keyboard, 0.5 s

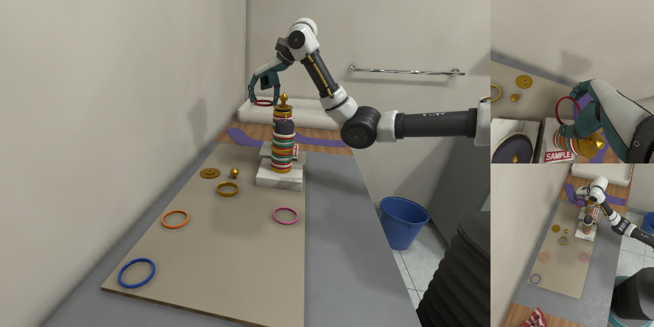R 66 183 828, 0 100 0, -84 0 54, 64, tips 16 8 124, 24 87 125, 6 87 125, -10 41 60, -22 41 54. Base. Camera 438, 1 45 89, 100 -2 0

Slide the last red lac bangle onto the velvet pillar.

> d38 r18 s53 q21 x15
